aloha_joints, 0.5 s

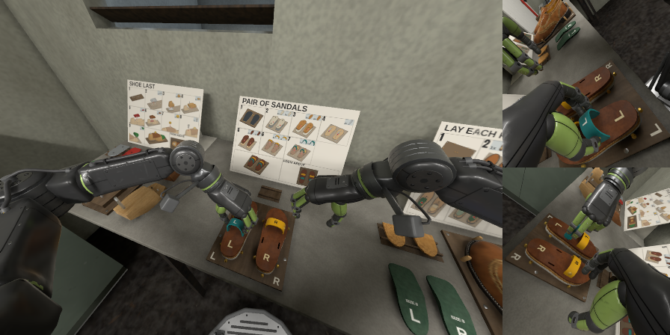R joints 81 64 -69 133 97 -64 -3, 338 -130 1030, 1 1 -100, 31 95 1, 61, tips 15 8 124, 24 85 125, 7 85 125, -10 40 66, -22 40 59. L joints 78 46 -79 120 105 -65 -35, 336 66 973, 0 0 -100, 25 97 0, 39, tips 15 -20 124, 24 -74 125, 7 -74 125, -10 -42 56, -22 -42 51. Torso joints 422. Base. Head 4 42. Camera 106 6 1397, 73 6 -68, 8 -100 0
[1.366, 0.809, -1.370, 2.096, 1.829, -1.142, -0.615, 0.41, 0.015, -0.020, 0.124, 0.024, -0.074, 0.125, 0.007, -0.074, 0.125, -0.010, -0.042, 0.056, -0.022, -0.042, 0.051, 1.412, 1.117, -1.209, 2.328, 1.693, -1.119, -0.047, 0.64, 0.015, 0.008, 0.124, 0.024, 0.085, 0.125, 0.007, 0.085, 0.125, -0.010, 0.040, 0.066, -0.022, 0.040, 0.059, 0.422, 0.000, 0.000, 0.000, 0.076, 0.741]

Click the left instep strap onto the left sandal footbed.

[1.349, 0.809, -1.378, 2.093, 1.813, -1.132, -0.624, 0.25, 0.017, -0.039, 0.120, 0.023, -0.065, 0.124, 0.006, -0.064, 0.123, -0.010, -0.043, 0.056, -0.021, -0.042, 0.051, 1.412, 1.116, -1.209, 2.327, 1.693, -1.119, -0.048, 0.64, 0.015, 0.008, 0.124, 0.024, 0.085, 0.125, 0.007, 0.085, 0.125, -0.010, 0.040, 0.066, -0.021, 0.040, 0.059, 0.422, 0.000, 0.000, 0.000, 0.076, 0.741]
